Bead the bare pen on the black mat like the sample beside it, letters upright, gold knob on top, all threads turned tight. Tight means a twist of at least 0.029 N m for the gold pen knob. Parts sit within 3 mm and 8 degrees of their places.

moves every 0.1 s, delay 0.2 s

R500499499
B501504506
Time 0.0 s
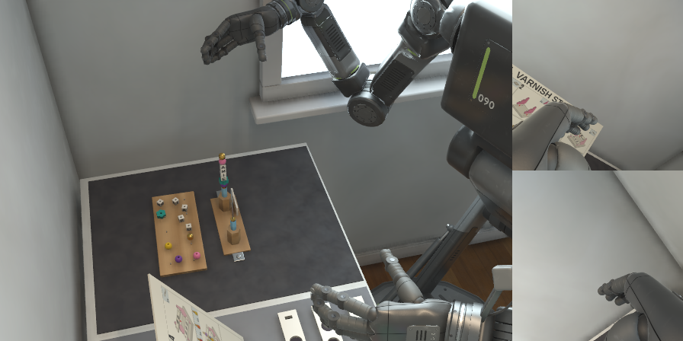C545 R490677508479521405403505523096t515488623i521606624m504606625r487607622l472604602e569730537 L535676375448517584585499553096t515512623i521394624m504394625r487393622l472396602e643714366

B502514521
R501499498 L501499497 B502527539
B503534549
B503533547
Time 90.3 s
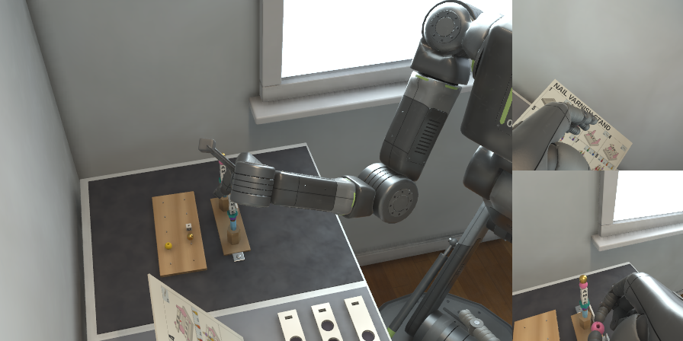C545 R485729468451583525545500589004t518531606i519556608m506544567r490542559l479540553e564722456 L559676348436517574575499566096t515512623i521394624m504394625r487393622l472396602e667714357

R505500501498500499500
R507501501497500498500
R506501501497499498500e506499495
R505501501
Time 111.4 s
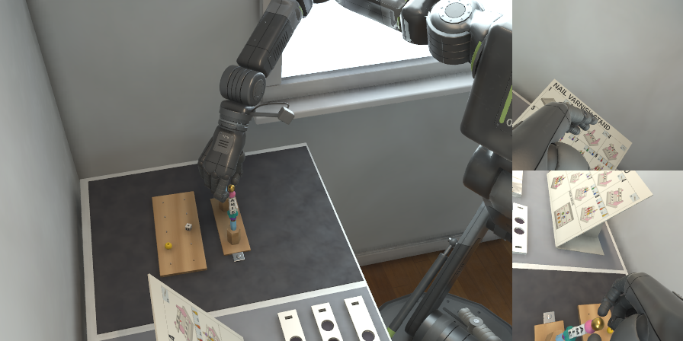C545 R487733467501600501462501408012t517528606i517566608m507543574r490540566l479539560e533656551 L559676349436517574575499566096t515512623i521394624m504394625r487393622l472396602e667714357

R502498498500457500500e482507479
R502498497499453500500
R501498497499449500500e476507464
R502500498500445500500
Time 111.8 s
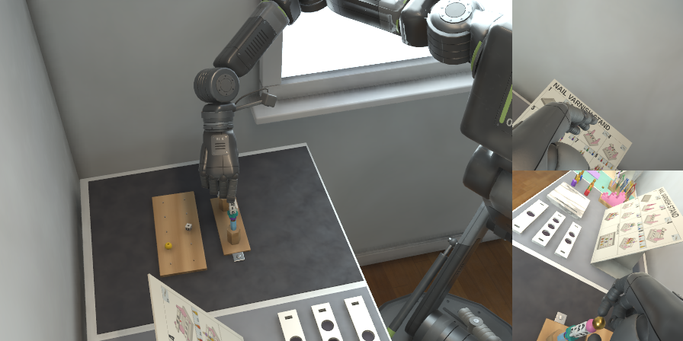C545 R488733467501600501514501401012t517528606i517566608m507543574r490540566l479539560e528659545 L559676349436518574575499566096t515512623i521394624m504394625r487393622l472396602e667713357

R502498499500445501500
R503500500500446500500
R503499500501446500500e484504458
R502499500501446501500
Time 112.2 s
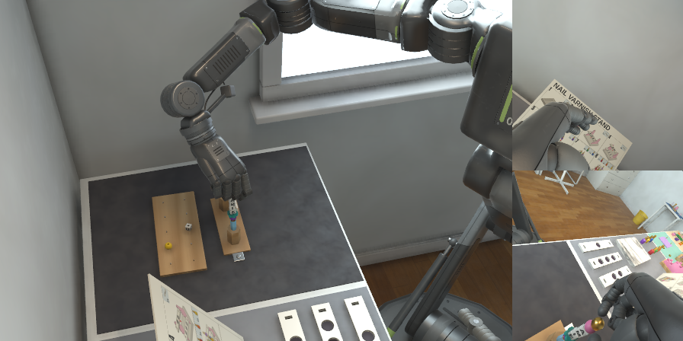C545 R488733466500600500577500437012t517528606i517566608m507543574r490540566l479539560e518662529 L559676348436518574575499566096t515512623i521394624m504394625r487393622l472396602e667713357

R502498501501446501500
R502499501501453500500
R502499501501462500500e496497481
R501499501501478501500
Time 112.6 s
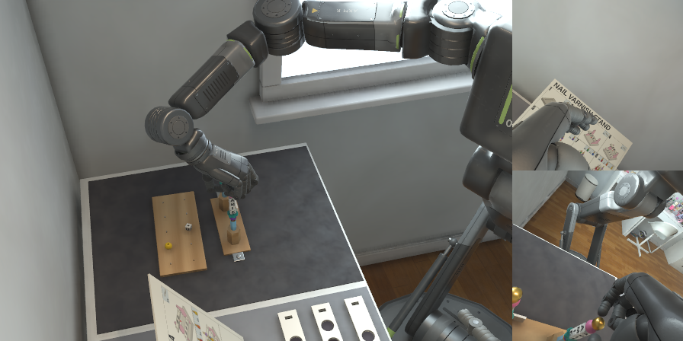C545 R488733466500600499600500508012t517528606i517566608m507543574r490540566l479539560e513664513 L559676348436517574575499566096t515512623i521394624m504394625r487393622l472396602e667714356

R501499501
hold
R501499501500500500500
hold
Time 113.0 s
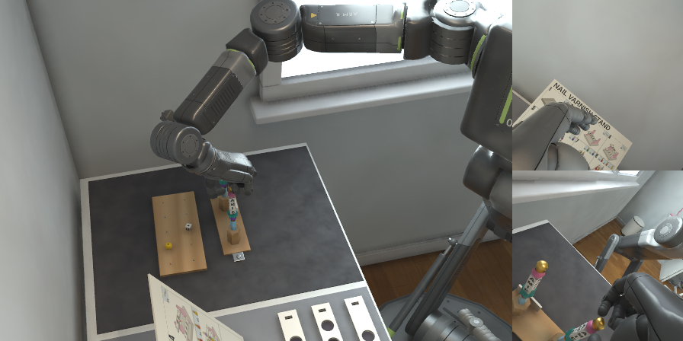C545 R488733466500600500590500543012t517528606i517566608m507543574r490540566l479539560e512663508 L559676348436517574575499566096t515512623i521394624m504394625r487393622l472396602e667713357

hold
R502499500t500502500i500497499
R502499500500501500500t500505500i500495500
R502499501i500495500
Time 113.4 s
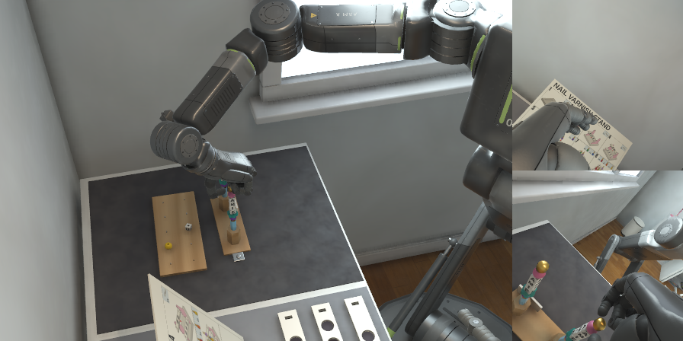C545 R488733466500600500590500543012t517528606i517566608m507543574r490540566l479539560e512663508 L559676348436517574575499566096t515512623i521394624m504394625r487393622l472396602e667713357

R502499501500501501500i500495500
R502499500500501501500t500502500i501495500
R501498500500503500500i501495500
R500498500500513500500t500499499i500499499
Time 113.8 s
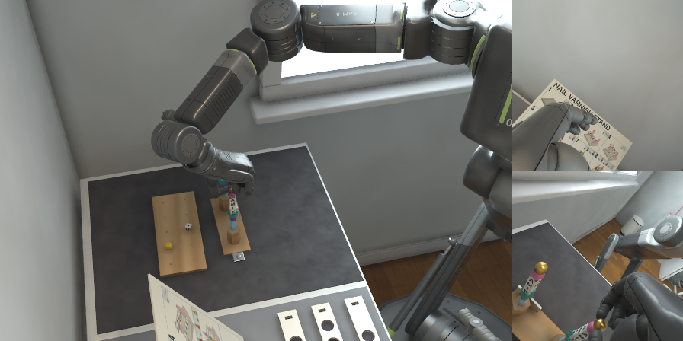C545 R489733466500600500591500542004t517532606i518560608m507543574r490540566l479539560e512663509 L559676348436517574576499566096t515512623i521394624m504394625r487393622l472396602e667714357

R501499500500524500500t501502498i501497497m500500498r500500498l500500498
R501499500500537500500t501505497i501495496m500500497r500500497
R500499500500548500500t501506497m500500497l501500497e508499528
R500498500500553500500t501506498i501494498m500500497r500500497
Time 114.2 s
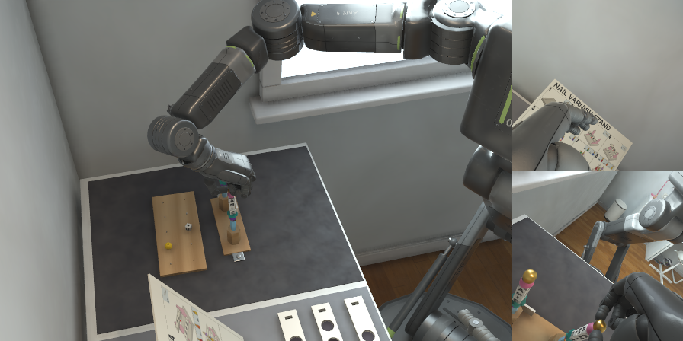C545 R489733466500600501598500519003t518533606i519558607m507543573r490541565l479539559e512664511 L559676348436517574576499566096t515512623i521394624m504394625r487393622l472396602e667713357

R500498500500555500500i501493498m500500497r500500497l501501498
R500498500499554501500m500500497l500500498
R500499501499554501500m500500497r500500497l500500498
R500499501499554500500
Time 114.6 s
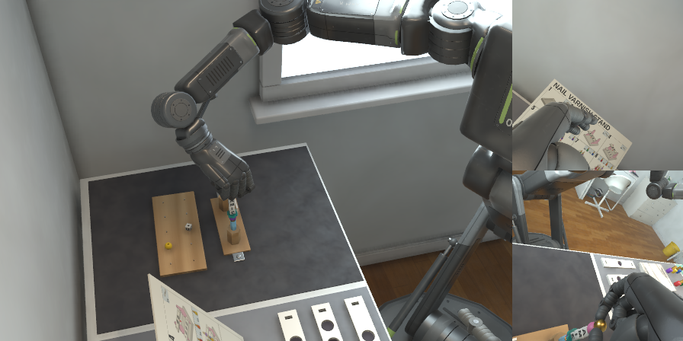C545 R488733466501600501584500446002t518534606i519557608m507544569r491540561l479540556e516663524 L559676349436517574576499566096t515512623i521394624m504394625r487393622l472396602e667714357

R500499501500553500500m500500497r499500497l500501498
R500499501500550501500
R501499501500545501500m500500497r500501498l500501498
R501499501500540501500
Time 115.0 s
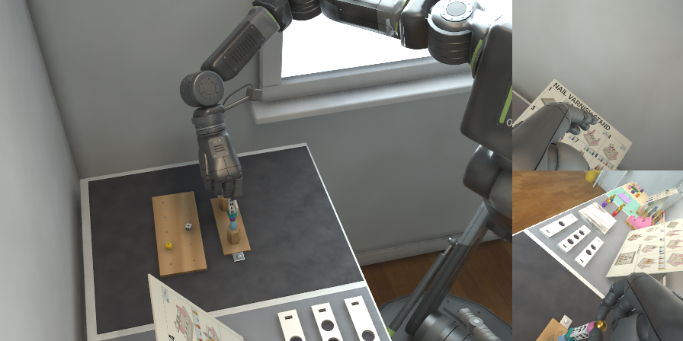C545 R488733466501600501524501403002t518534606i519557608m507544566r490540558l479540553e525660541 L559676349436517574576499566096t515512623i521394624m504394625r487393622l472396602e667714357

R501499501500536501500
R501499501499532501500m500502499r499501499l500501499
R501499501499530500500
R501499501500530500500
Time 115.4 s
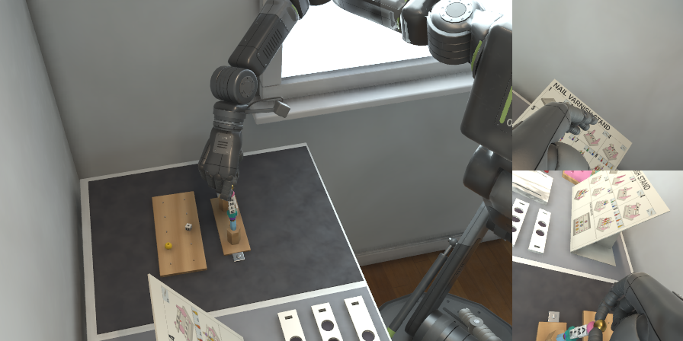C545 R487733467500600501469501405002t518534606i519557608m507544563r490541557l478541552e532657550 L559676349436517574576499566096t515512623i521394624m504394625r487393622l472396602e667714357

R501499500500530500500r500502499
R501499500500530500500
R501499501500532500500
R500499501500538500500
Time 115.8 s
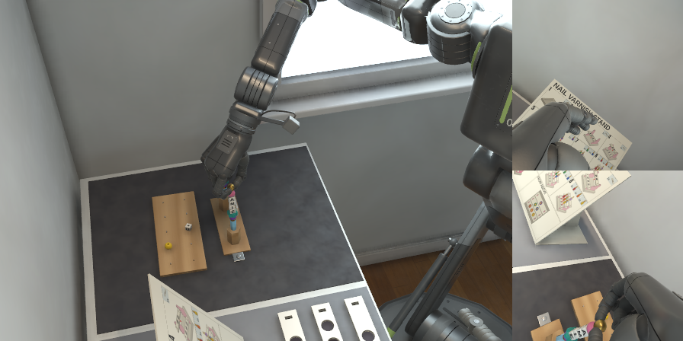C545 R488733467500600500433500426003t518534606i519557608m507546563r490543556l478542551e534655552 L559676349436517574576499566096t515512623i521394624m504394625r487393622l472396602e667714357

R500499500500543500500
R501499500500548501500e479509476
R501499500500552501500
R501498500501554500500
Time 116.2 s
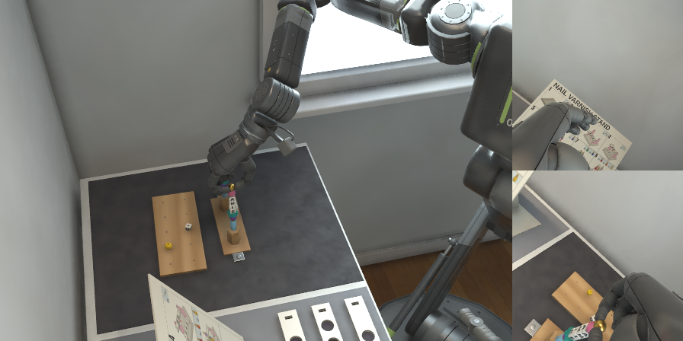C545 R488733467501600499404500472002t519534606i519557608m507546563r490543556l478542551e531658548 L559676349436517574575499566096t515512623i521394624m504394625r487393622l472396602e667714357

R502499501501555500500e474511457
R502499501501555500500
R502499500501555500500
R503499500501555499500
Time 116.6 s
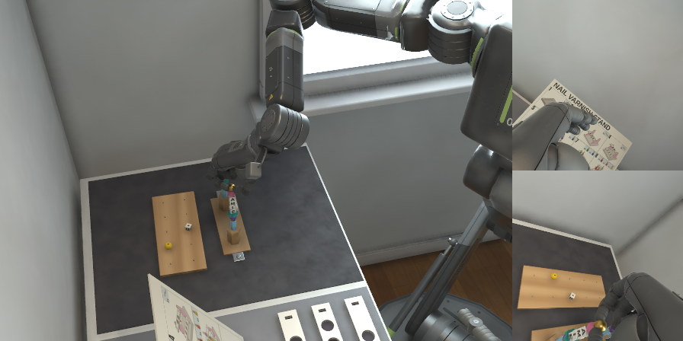C545 R488733467499600499412500547002t519534606i519557608m507546563r490543556l478542551e521662534 L559676349436517574575499566096t515512623i521394624m504394625r487393622l472396602e667713357

R502499500501554500500
R502499500500547500500
R502499499500537500500e496506482
R502499500500523500500
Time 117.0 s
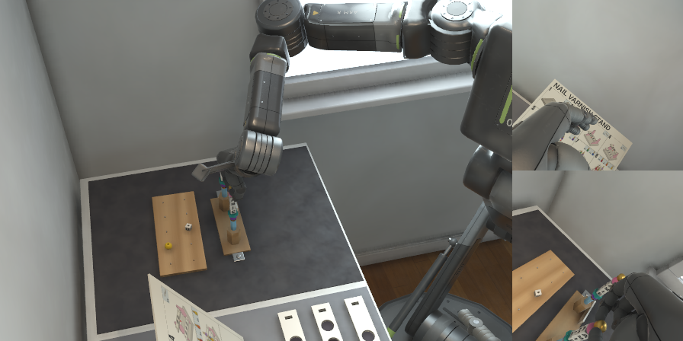C545 R489733467500600500469500595002t518534606i519557608m507546563r490543556l478542551e515667518 L559676348436517574575499566096t515512623i521394624m504394625r487393622l472396602e667713357

R501498500t499504498i501495497
R501499500500502500500
Rt499501499i500497498
Rm500499502r500499501l501499501
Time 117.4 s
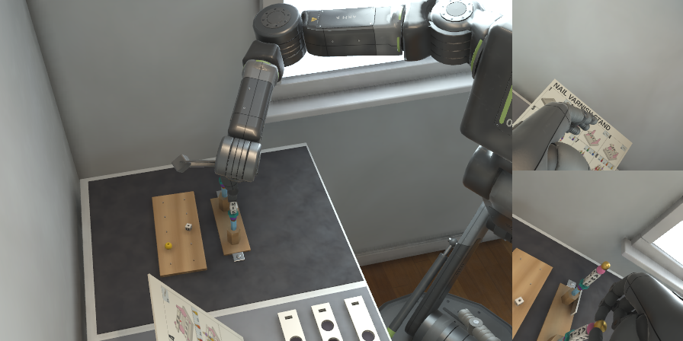C545 R489733467500600500497500600002t518534606i519557608m507546563r490543556l478542551e514669513 L559676348436517574575499566096t515512623i521394624m504394625r487393622l472396602e667714357

Ri500497499
R501498501500499500500i500499500m500500501l500500501
Rt500499500i501500500m500501498r500501499l500501499
R500498501500499501500i500501499m500501498
R500499501500498501500t500498500i500501499
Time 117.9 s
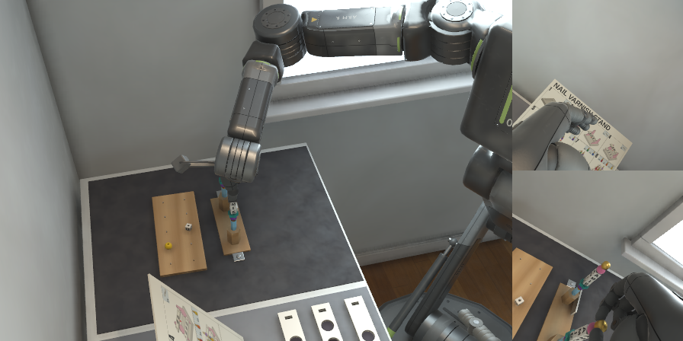C545 R489733467500600500497500600003t518534606i518558608m507545564r490542557l478541552e514669512 L559676348436517574575499566096t515512623i521394624m504394625r487393622l472396602e667713357

R501499501500489500500t500497500i500502500
R501498501500478500500t500495500i500505500m500500501l500500501
R501498501500464500500t500494501i499506500m500499505r500498504l500499501
R500499502500453500500t500497500m500498507l501498505e506488526
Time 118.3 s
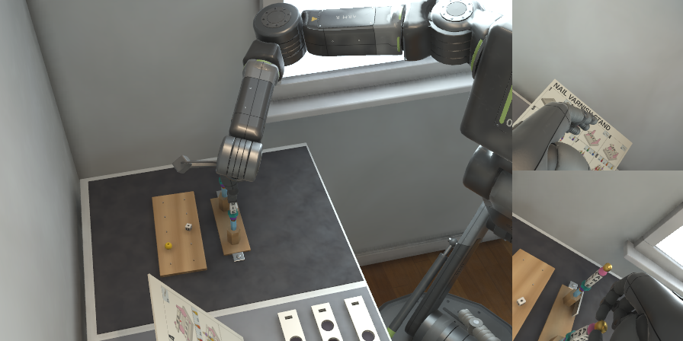C545 R489733467500600500490500600006t518531606i518560608m507546562r490543556l478542551e514669513 L559676348436517574575499566096t515512623i521394624m504394625r487393622l472396602e667714357

R500499502500448500500t499500500m500498507r500498507l500499503
R500498501499446500500t500501500m500500506r500500504l501499505
R501499500499446500500t500501500m500500504r500500503l500499504
R500499500500446500500m500500503r500500502l501499503
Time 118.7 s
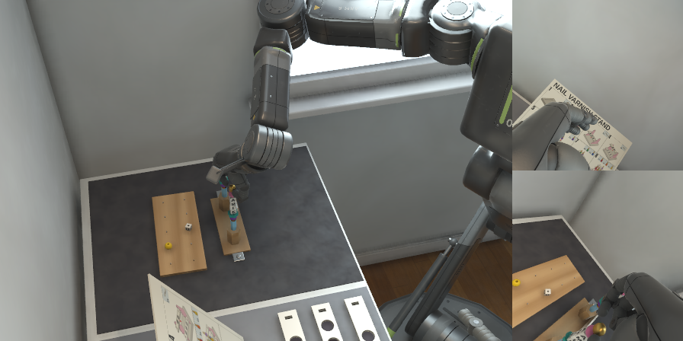C545 R488733468500600500435500576013t517527606i518566608m507544569r490541561l478540555e516665523 L559676348436517574576499566096t515512623i521394624m504394625r487393622l472396602e667714357

R500499500500446500500r500500502l500500502
R500499500499446500500r500500502l500500501
R500499500499449500500
R499499500499452500500r500499501
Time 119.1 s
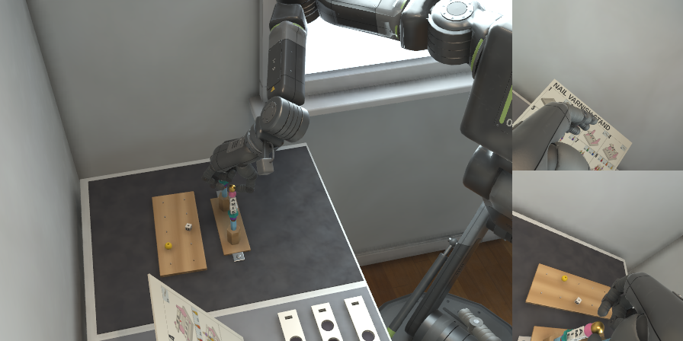C545 R488733467500600500400500508012t517528606i517566608m507543574r490541564l479539559e524660540 L559676349436517574576499566096t515512623i521394624m504394625r487393622l472396602e667714356

R499498499499457500500
R499498499499464500500
R499499499499468500500
R499499499500470500500
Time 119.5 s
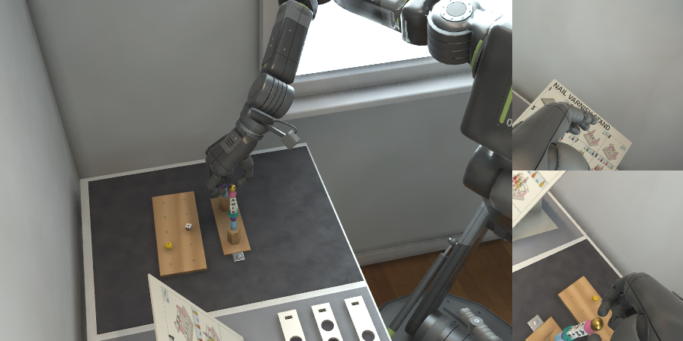C545 R488733468500600500418501443012t517528606i517566608m507543574r490540566l478539559e533656551 L559676349436517574576499566096t515512623i521394624m504394625r487393622l472396602e667714356

R499498499500470500500
R500499498500470500500
R501499498499470500500
R501499498500468500500
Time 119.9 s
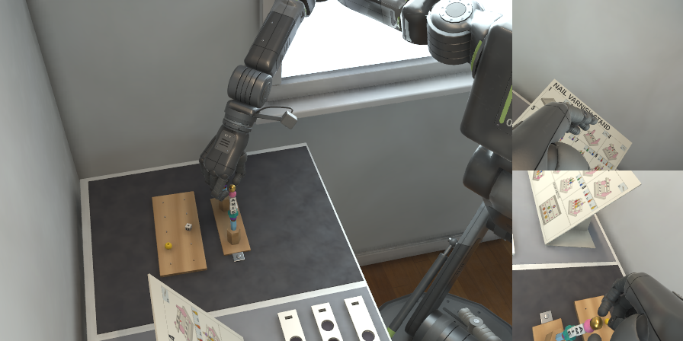C545 R487733467501600500451501413012t517528606i517566608m507543574r490540566l478539559e534656552 L559676349436517574575499566096t515512623i521394624m504394625r487393622l472396602e667714356

R501499498500463500500
R502498497499458500500
R502498498499453500500e478505473
R502499498500449500500
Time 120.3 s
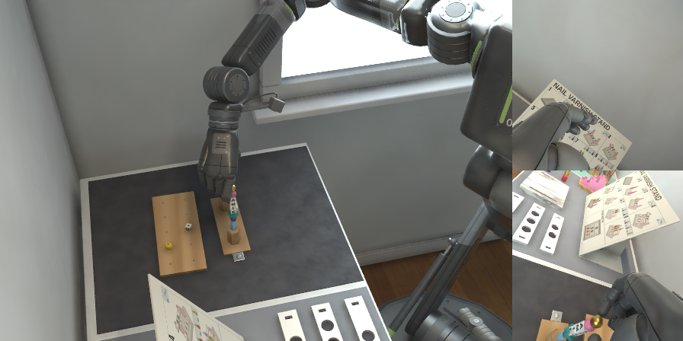C545 R487733467501600501494501400012t517528606i517566608m507543574r490540566l478539559e530658548 L559676349436517574575499566096t515512623i521394624m504394625r487393622l472396602e667714356

R501497498500446501500
R503500499500445500500
R502499499500446500500
R502499500501446500500
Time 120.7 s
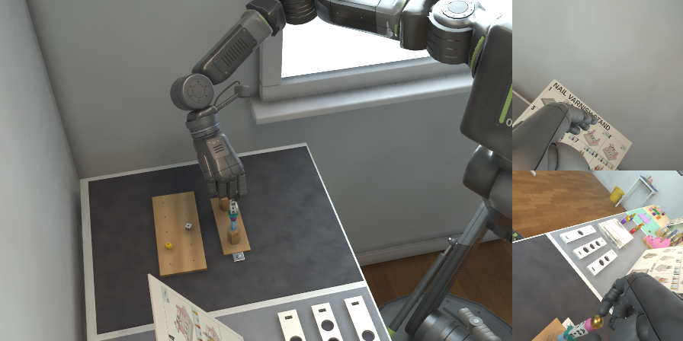C545 R488733466500600500561500421012t517528606i517566608m507543574r490540566l478539559e521661535 L559676349436517574575499566096t515512623i521394624m504394625r487393622l472396602e667714357

R502499500501445501500
R503499500501446501500e490500465
R502499501501452501500
R502498501501460500500
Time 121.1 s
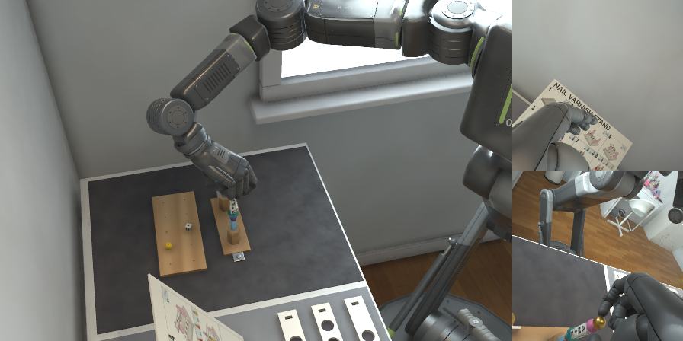C545 R488733466500600499599499486012t517528606i517566608m507543574r490540566l478539559e514664518 L559676348436517574575499566096t515512623i521394624m504394625r487393622l472396602e667714357

R502499501501475500500
R501499501501489500500
R501499500500498501500
R501499500
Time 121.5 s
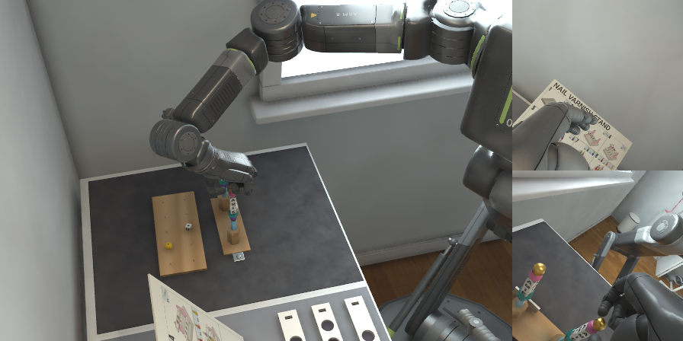C545 R489733466501600500591499541012t517528606i517566608m507543574r490540566l478539559e512664509 L559676348436517574575499566096t515512623i521394624m504394625r487393622l472396602e667713357

hold
R501499500500500500500t500501500i500499500
Rt500505500i500495500
R502499500500501500500
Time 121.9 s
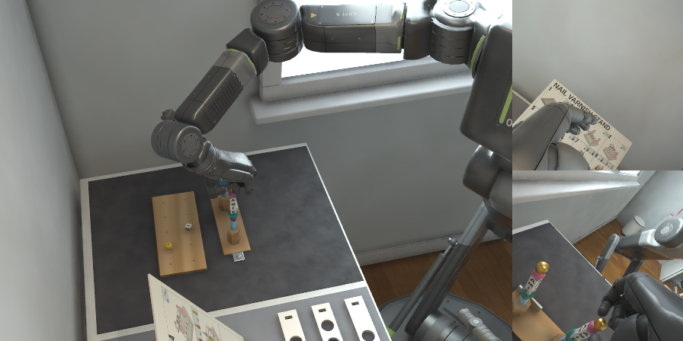C545 R489733466500600500590500543012t517528606i517566608m507543574r490540566l478539559e512664509 L559676349436517574576499566096t515512623i521394624m504394625r487393622l472396602e667713357

R503499501i500495500
R503499501500501500500i501495500
R502499500500501500500t500502500i500495500
R501499500500502500500t500498500i500499500
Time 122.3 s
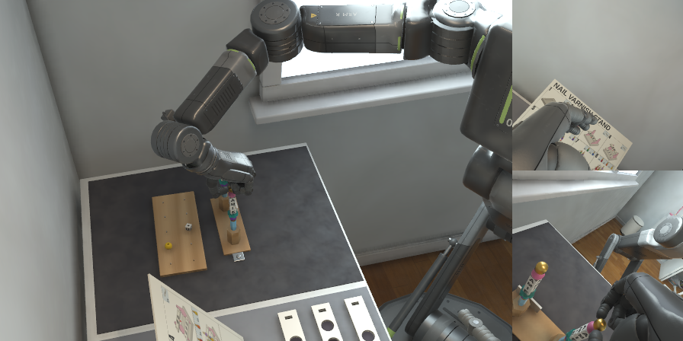C545 R489733466500600500591500542005t517532606i518561608m507543574r490540566l478539559e512664509 L559676348436517574576499566096t515512623i521394624m504394625r487393622l472396602e667713357

R501499500500509500500t501501499i501498498m500500499r500500499
R501499500500520500500t501504497i501496496m500500497r500500497l501500497
R501499500500534500500t501506497i501494497e503498515
R500499500500546501500m500500497r500500497
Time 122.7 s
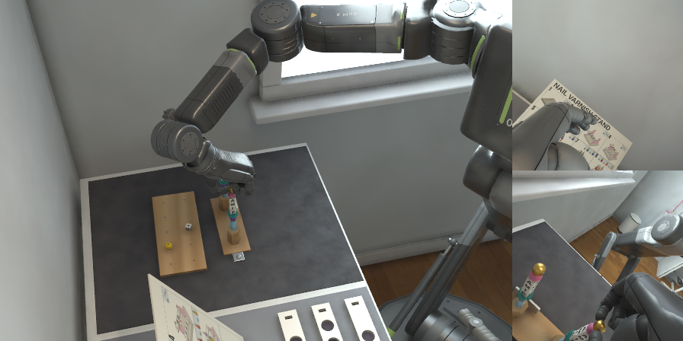C545 R489733466500600500593500537004t517532606i518558608m507543574r490540566l478539559e512664510 L559676348436517574575499566096t515512623i521394624m504394625r487393622l472396602e667713357

R499498500500552501500t500506498i501493498m500500497r500500497l501500498
R500498501500554500500m500500497r500500497l501501498
R500499501500554500500m500500497r500500497l500500498
R500499501499554500500m500500497r500500497l500500498e519490543
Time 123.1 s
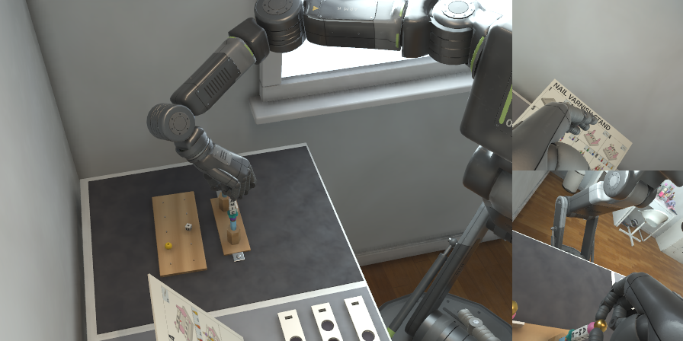C545 R488733466500600501598500478002t518534605i518557607m507544570r490540562l479539556e514664519 L559676348436517574576499566096t515512623i521394624m504394625r487393622l472396602e667714357

R500499501499554501500
R500499501500554501500m500500497r500501498l500501498
R501499501500551500500
R501499501499547500500
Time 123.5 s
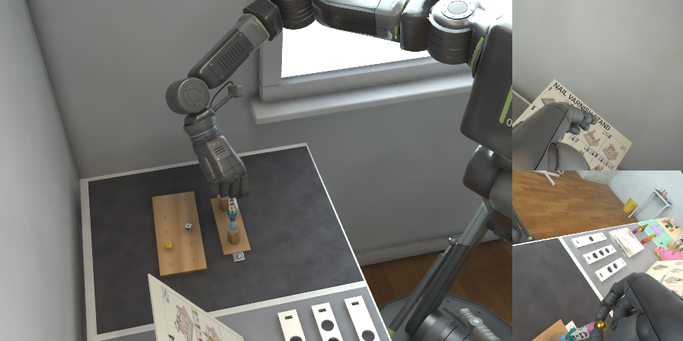C545 R488733466500600501555500416001t517534606i518557608m507544566r491540559l479540553e522660536 L559676349436517574576499566096t515512623i521394624m504394625r487393622l472396602e667713357

R501499501499542501500i501493496m500501498r499501499l500501499
R501499501500536501500
R501499501500531501500
R501499501500530500500r500502499
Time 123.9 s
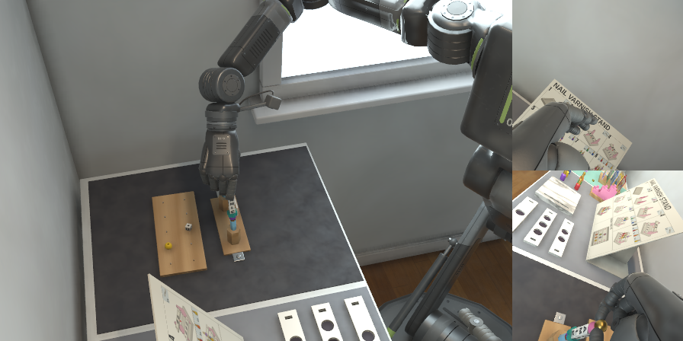C545 R488733467501600500490500400001t517534606i518557608m507544563r490541557l479541552e530657548 L559676349436517574576499566096t515512623i521394624m504394625r487393622l472396602e667713357

R501499501500530500500
R501499501500530500500
R501499501500530500500
R501499501500531500500
